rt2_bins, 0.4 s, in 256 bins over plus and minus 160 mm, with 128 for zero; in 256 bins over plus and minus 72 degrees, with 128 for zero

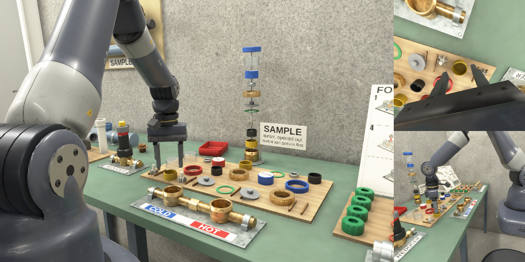R 507 167 57, -1 0 -100, -57 82 0, 55. Base. Camera -89 -372 340, 79 57 -23, 58 -81 -4

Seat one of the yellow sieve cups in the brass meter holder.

0 128 128 110 128 128 128 127 128 128 128
